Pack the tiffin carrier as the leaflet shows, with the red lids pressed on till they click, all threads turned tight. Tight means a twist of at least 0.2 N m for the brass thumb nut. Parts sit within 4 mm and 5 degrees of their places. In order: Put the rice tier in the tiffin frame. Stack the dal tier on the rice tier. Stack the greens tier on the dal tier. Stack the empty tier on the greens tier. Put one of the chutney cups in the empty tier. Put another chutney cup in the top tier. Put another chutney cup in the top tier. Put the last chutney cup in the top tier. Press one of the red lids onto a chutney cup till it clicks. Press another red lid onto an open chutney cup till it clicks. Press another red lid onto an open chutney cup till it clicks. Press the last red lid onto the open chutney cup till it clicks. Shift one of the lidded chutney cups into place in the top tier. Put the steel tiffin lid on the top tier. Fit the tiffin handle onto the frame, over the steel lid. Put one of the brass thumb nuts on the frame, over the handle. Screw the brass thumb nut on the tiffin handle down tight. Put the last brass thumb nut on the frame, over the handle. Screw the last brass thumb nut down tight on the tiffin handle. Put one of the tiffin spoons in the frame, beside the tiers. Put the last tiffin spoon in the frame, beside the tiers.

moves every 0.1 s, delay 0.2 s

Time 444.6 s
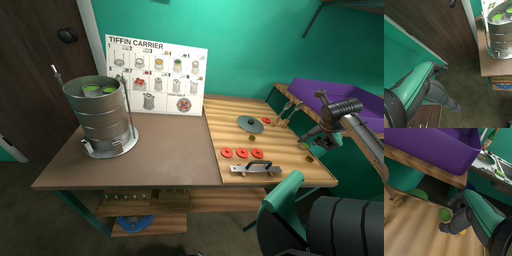C541 R633590349494597525600506498036t515511625i515582626m506544574r490540566l479539560e615563254 L398539267500600500556500417096t515512623i521394624m504394625r487393622l472396602e384532177 E465529

hold
R500500499
hold
hold
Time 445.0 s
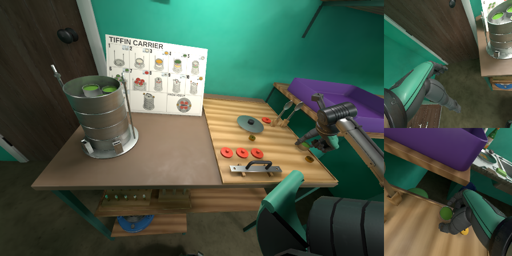C541 R633592349494597525600506498036t515511625i515582626m506544574r490540566l479539560e615563254 L398539267500600500556500417096t515512623i521394624m504394625r487393622l472396602e384532177 E465529

Rt500502500i500497500
Rt500505500i500495500
hold
Rt500504500i500494500
Rt500504500i500493500
Rt500504500i500493500
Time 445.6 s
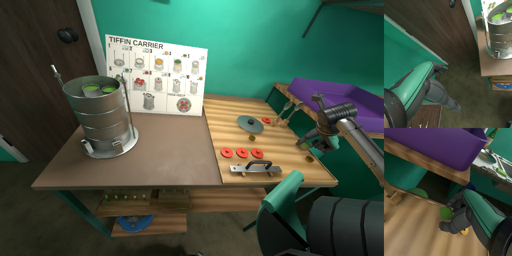C541 R633592349494597525600506498030t515515625i515578626m506544574r490540566l479539560e615563254 L398539267500600500556500417096t515512623i521394624m504394625r487393622l472396602e384532177 E465529

Rt500504500i500493500
Rt500505500
Rt500504499i500494498r500500499
Rt500508498i501490497m500500497r500500498l500500498
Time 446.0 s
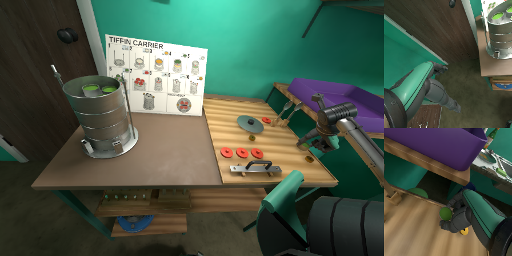C541 R633591349494597525600506498024t515518625i515571626m506544574r490540566l479539560e615563254 L398539267500600500556500417096t515512623i521394624m504394625r487393622l472396602e384532177 E465529

R500499501t501512498i502487497r500500497
R499493503t501513498m500500497r500500497l501500497
R496485506500498500500m500500497r500500497
R485480512500493500500m500500497r500500497l501501497e501497512
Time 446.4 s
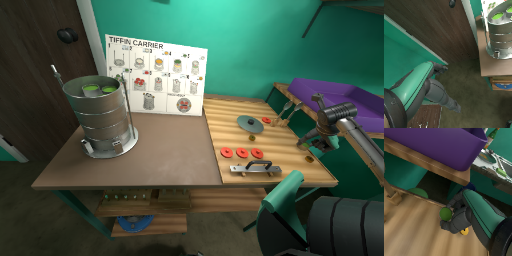C541 R633591349494597525600506498023t515519624i515569625m506544572r490540564l479539558e615563254 L398539267500600500556500417096t515512623i521394624m504394625r487393622l472396602e384532177 E465529

R472478516500488500500m500500497r500500497e501496514
R461476514500485500500e501496512
R455475510501483500500m500500497r500501497l500500498e500496512
R453475507501483500500e500496512
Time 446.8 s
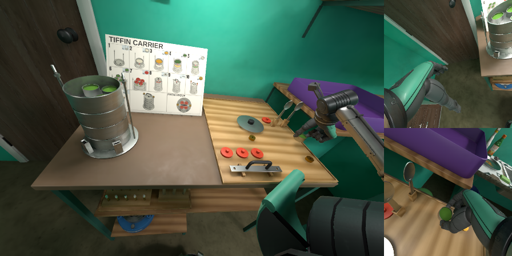C541 R622581355490597524599506514022t515519624i516569626m506544568r490540561l479540555e616561260 L398539267500600500556500417096t515512623i521394624m504394625r487393622l472396602e384532176 E465529

R453476505501483500500e500495513
R452477504501483500500m500500497r500501498l500501498e500495513
R452478503500483501500e499494517
R452477502500483501500e501488516
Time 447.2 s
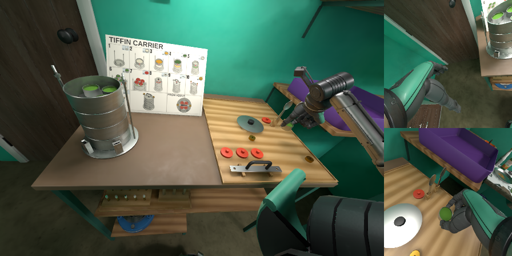C541 R602571358485596523592505538022t515519624i516569626m506544565r490540558l479540553e616559265 L398539267500600500556500417096t515512623i521394624m504394625r487393622l472396602e384532177 E465529

R451478501500483500500t502512498m500501499r500501499l500501499e502484516
R451478500500483500500
R451479499500483501500
R451480499501483501500r499501499
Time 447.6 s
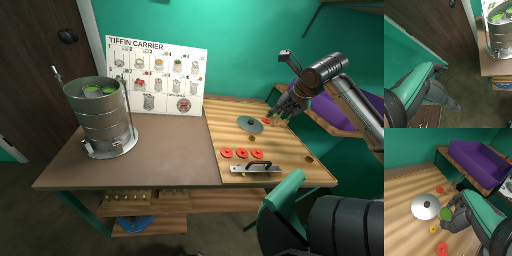C540 R583563358481596519582505558023t515519624i516569626m506544563r490541557l478541551e616555271 L398539267500600500556500417096t515512623i521394624m504394625r487393622l472396602e384532177 E465529

R451480499501483500500
R451479499501483500500
R451479498500483501500
R450480498500483501500
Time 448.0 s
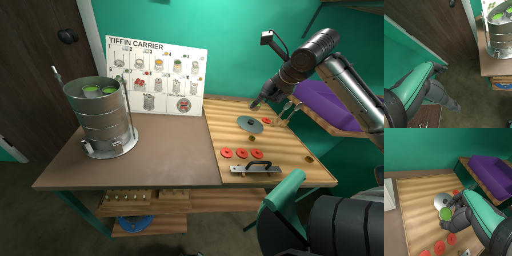C541 R558553358476596514562504578023t516519624i516570626m506545563r490542556l478542551e613546284 L398539267500600500556500417096t515512623i521394624m504394625r487393622l472396602e384532177 E465529

R450481497501483501500
R450482497501483500500
R450482496500483500500
R450482496500483501500
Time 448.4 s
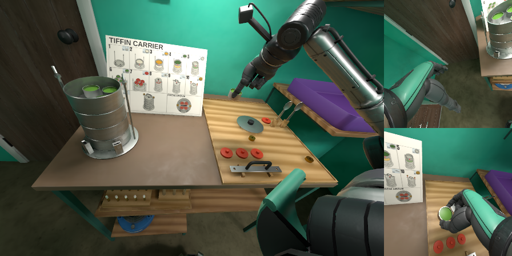C541 R539546357473596509543504590023t516519624i516570626m506545563r490542556l478542551e609539292 L398539267500600500556500417096t515512623i521394624m504394625r487393622l472396602e384532176 E465529

R450482496501483501500
R450483496501483501500
R449484495501484500500e476475519
R449484494501484500500
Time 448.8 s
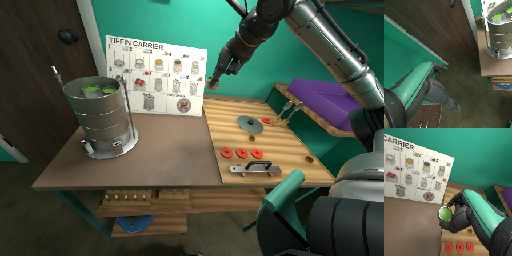C541 R515537354472596501516503599023t516519624i516570626m506545563r490542556l478542551e598527306 L398539267500600500556500417096t515512623i521394624m504394625r487393622l472396602e384532177 E465529

R449484494501483501500
R449486494500483501500
R449486494500483501500
R449488493501483501500e466481512
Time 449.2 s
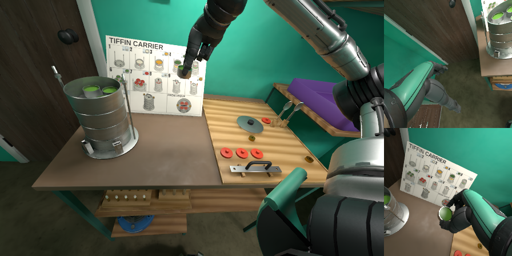C540 R492531352473596495491502600023t516519624i516570626m506545563r490542556l478542551e585517314 L398539267500600500556500417096t515512623i521394624m504394625r487393622l472396602e384532177 E465529

R448489491501484501500e466482510
R448490491501484501500e464485509
R448492490501483501500e463488508
R448495489501483501500
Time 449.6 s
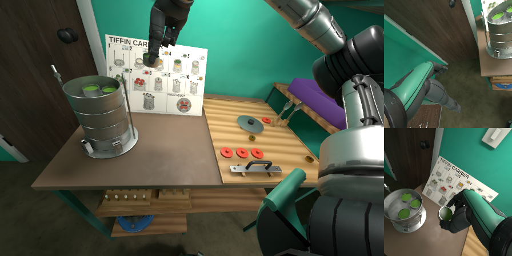C541 R472526348475596490469502595023t516519624i516570626m506545563r490542556l478542551e574511317 L398539267500600500556500417096t515512623i521394624m504394625r487393622l472396602e384532177 E465529

R448498488501483501500
R450503486501484501500
R452510484501484501500e465500503
R459519482501484501500
